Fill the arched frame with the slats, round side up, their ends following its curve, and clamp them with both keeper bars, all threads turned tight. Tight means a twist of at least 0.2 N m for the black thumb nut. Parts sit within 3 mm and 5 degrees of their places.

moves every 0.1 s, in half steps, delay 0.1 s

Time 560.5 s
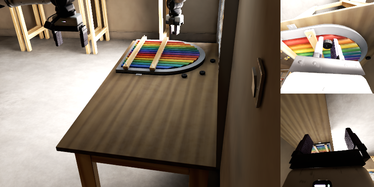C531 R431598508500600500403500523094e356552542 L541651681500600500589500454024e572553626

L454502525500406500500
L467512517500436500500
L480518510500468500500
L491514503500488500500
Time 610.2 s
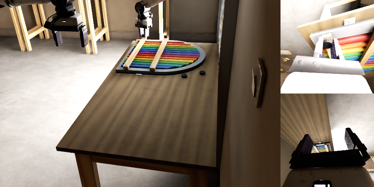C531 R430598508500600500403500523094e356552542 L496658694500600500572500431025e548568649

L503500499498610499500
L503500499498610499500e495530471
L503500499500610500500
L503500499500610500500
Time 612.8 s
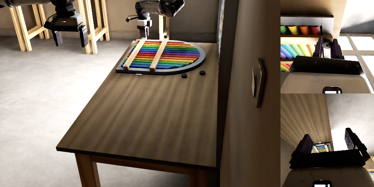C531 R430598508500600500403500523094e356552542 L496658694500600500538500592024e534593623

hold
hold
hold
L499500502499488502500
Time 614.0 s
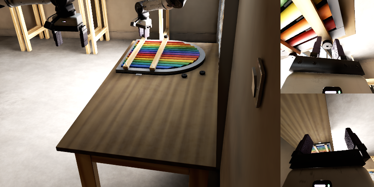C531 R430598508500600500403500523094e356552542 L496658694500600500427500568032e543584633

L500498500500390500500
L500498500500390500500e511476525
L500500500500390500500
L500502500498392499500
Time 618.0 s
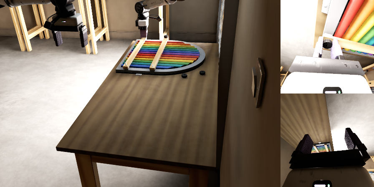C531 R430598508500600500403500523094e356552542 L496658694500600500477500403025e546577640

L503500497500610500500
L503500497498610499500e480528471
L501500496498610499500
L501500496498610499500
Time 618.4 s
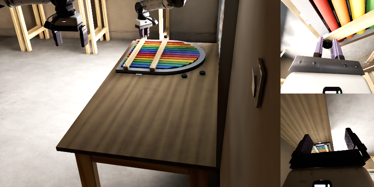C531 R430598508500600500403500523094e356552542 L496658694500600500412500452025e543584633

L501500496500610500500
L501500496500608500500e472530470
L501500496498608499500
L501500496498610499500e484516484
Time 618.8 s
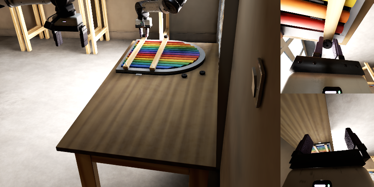C531 R430598508500600500403500523094e356552542 L496658694500600500406500533024e538590627

L501500496500610500500e497504497
L499500496500610500500e500500500
L499500496500610500500e503496503
L499500497500608500500e502498501
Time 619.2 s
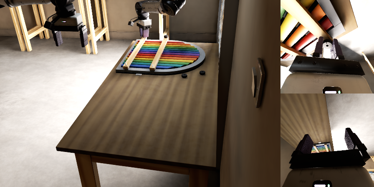C531 R430598508500600500403500523094e356552542 L496658694500600500462500592024e535592625

L499500497500608500500e497504497
L499500497500600500500
L499500497500560500500
hold
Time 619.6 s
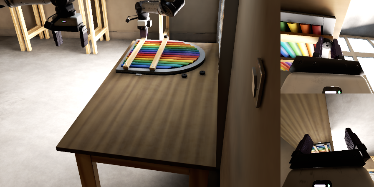C531 R430598508500600500403500523094e356552542 L496658694500600500535500594024e534593624

hold
L501500498500500500510
L501500498500500500508
hold
hold
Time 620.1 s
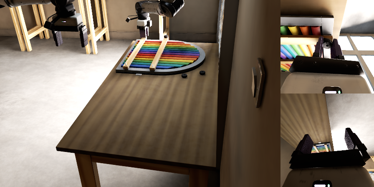C531 R430598508500600500403500523094e356552542 L496658694500600500538500592027e533593624

L497500501500498500500
L497500501500470500500
L498500499500426500500
L502498501500398500500
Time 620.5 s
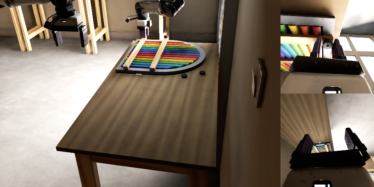C531 R430598508500600500403500523094e356552542 L496658694500600500530500595032e534593624

L502498501499390502500
L499500502499390502500
L500500500500392500500
L498500499500392500500
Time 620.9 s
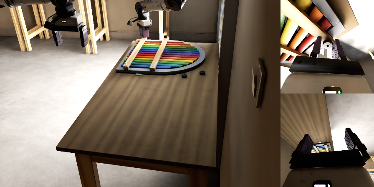C531 R431598508500600500403500523094e356552542 L496658694500600500452500588032e541586631

L500500500500390500500e517474524
L500500500500390500500
L500500500500390500500
L500498500498390499500
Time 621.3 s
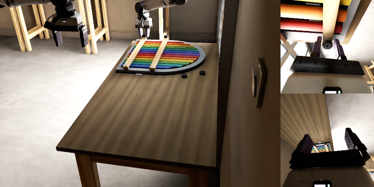C531 R430598508500600500403500523094e356552542 L496658694500600500403500523032e545580637

L502498501498392499500
L500500500499392502500e507476523
L500500500499390502500
L500500500500390500500
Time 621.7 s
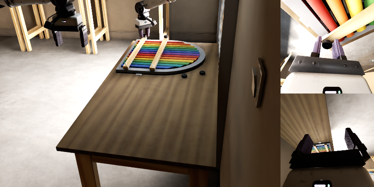C531 R431598508500600500403500523094e356552542 L496658694500600500417500444032e547574643

L499500502500390500500
L500500500500390500500e503478524
L500500500500392500500
L501500498500392500500
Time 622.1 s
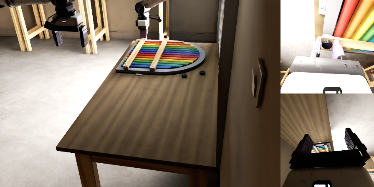C531 R430598508500600500403500523094e356552542 L496658694500600500487500401032e548568649

L499498502500390500500e501482517
L500498500500390500500e499492508
L498500499500390500500e500500500
L500500500500390500500e499498502
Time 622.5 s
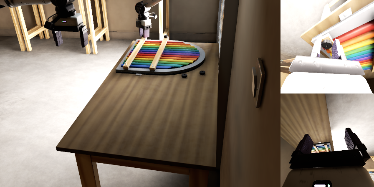C531 R430598508500600500403500523094e356552542 L496658694500600500565500424032e548564653

L500500500500392500484e500500500
L499500502500420500500
L500500500500464500500
L500498500500492500500
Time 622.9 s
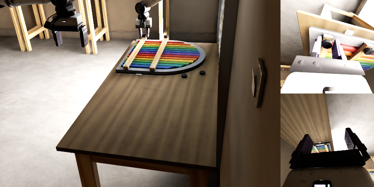C531 R431598508500600500403500523094e356552542 L496658694500600500599500488032e548564653

L501500498
hold
hold
L501502498500530500500
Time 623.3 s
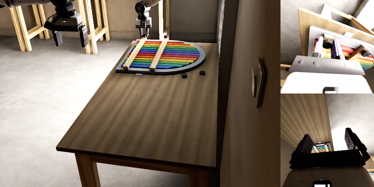C531 R431598508500600500403500523094e356552542 L496658694500600500600500492026e548564654

L501502498500574500500e501522477
L501502498500600500500
L501502498500610500500
L501502498500612500500e499530470
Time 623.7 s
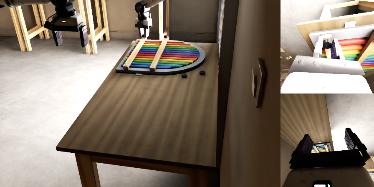C531 R430598508500600500403500523094e356552542 L496658694500600500580500440026e548567650

L501502498499612502500
L501502498499610502500
L501502498500610500500e493528470
L501502498500610500500
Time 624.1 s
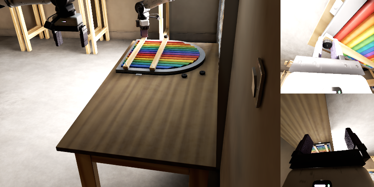C531 R431598508500600500403500523094e356552541 L496658694500600500508500400026e548573644

L501502498500610500500
L501502498500610500500e486530470
L501502498500612500500
L501502498500610500500
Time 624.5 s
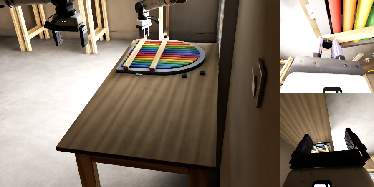C531 R430598508500600500403500523094e356552542 L496658694500600500432500427026e546579638

L501502498500610500500
L501502498500610500500e479532468
L501502498500610500500
L501502498500610500500
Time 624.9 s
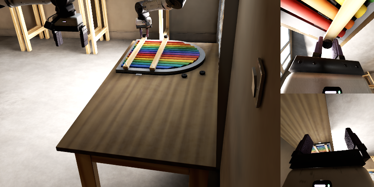C531 R430598508500600500403500523094e356552542 L496658694500600500400500502026e542585632

L501502498500610500500
L501502498500610500500
L501502498500610500500e480516483
L501502498500610500500e494504494
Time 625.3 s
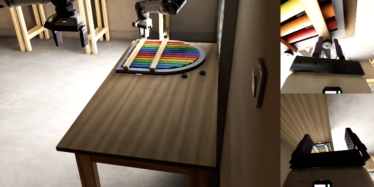C531 R430598508500600500403500523094e356552542 L496658694500600500435500576026e536591626

L501502498500610500500e501500498
L501502498500610500500e501502498
L501502498500610500500e494506494
L501502498500580500500
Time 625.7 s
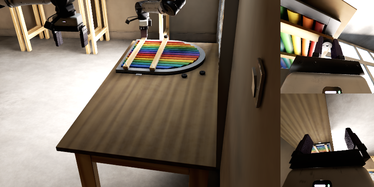C531 R430598508500600500403500523094e356552542 L496658694500600500512500599026e535592625

L501502498500536500500
hold
hold
L501502498500500500510
L501502498500500500507
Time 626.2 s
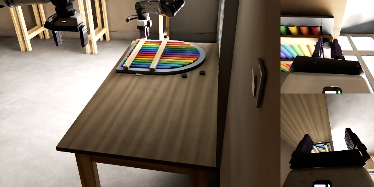C531 R430598508500600500403500523094e356552542 L496658694500600500538500592026e534593624

hold
hold
L500498500500488500500
L499498502500446500500
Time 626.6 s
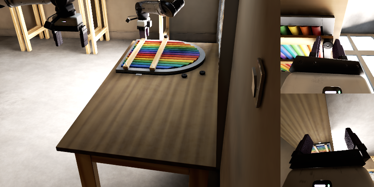C531 R430598508500600500403500523094e356552542 L496659694500600500537500593033e534593624

L499500502500404500500
L502500501499388502500
L500500500499386502500
L500498500500386500500
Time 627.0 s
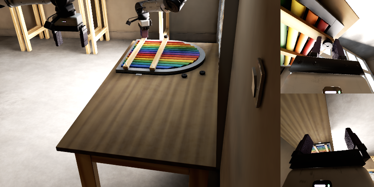C531 R431598508500600500403500523094e356552542 L496658694500600500468500595033e539588629

L500498500500386500500
L500500500500386500500e517474526
L500500500499386502500
L498500499499386502500
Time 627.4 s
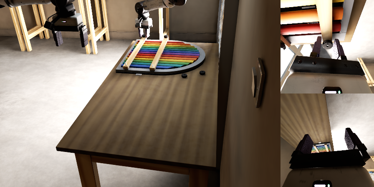C531 R431598508500600500403500523094e356552542 L496658694500600500407500537033e544582635

L502500501500386500500
L500500500500386500500
L500500500500384500500e508474528
L500498500500384500500
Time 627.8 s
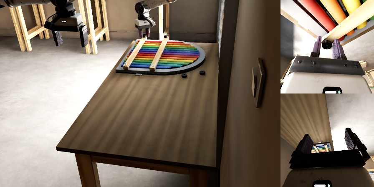C531 R431598508500600500403500523094e356552542 L496658694500600500412500452033e547575642

L500498500500386500500
L499500502500386500500
L499500502500386500500e500476525
L500500500500386500500
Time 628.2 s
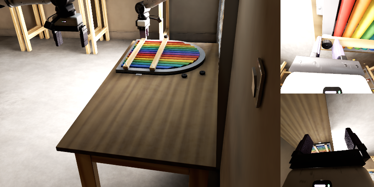C531 R431598508500600500403500523094e356552542 L496658694500600500480500402033e548569648

L501500498500386500500
L500500500500386500500
L499498502500384500500e496474526
L500500500500386500500
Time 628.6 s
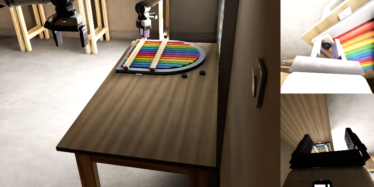C531 R431598508500600500403500523094e356552542 L496658694500600500563500422033e548563654

L500500500500386500500e496482520
L500500500500388500500e499492510
L500500500500398500483e501504498
L500500500500438500500
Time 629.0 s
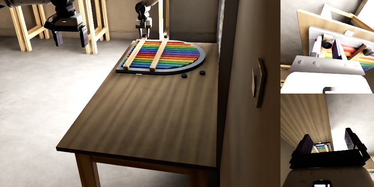C531 R431598508500600500403500523094e356552542 L496658694500600500600500496033e547559658

L500500500500478500500e502504494
hold
hold
hold
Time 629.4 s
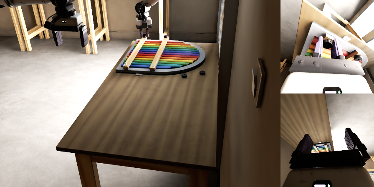C531 R430598508500600500403500523094e356552542 L496658694500600500599500515025e547560657

L500500500500508500500
L500500500500546500500e505528472
L500500500500586500500
L500500500500604500500e503532465
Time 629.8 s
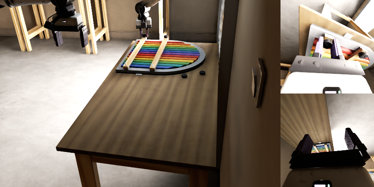C531 R430598508500600500403500523094e356552542 L496658694500600500600500491024e548562655

L500500500500608500500
L500500500500608500500
L503500499500606500500
L503500499500606500500e497528470
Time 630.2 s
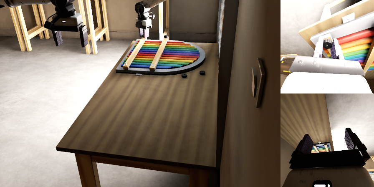C531 R430598508500600500403500523094e356552542 L496658694500600500562500421024e548569648

L503500499500608500500
L503500499500608500500
L503500499500606500500
L503500499500606500500
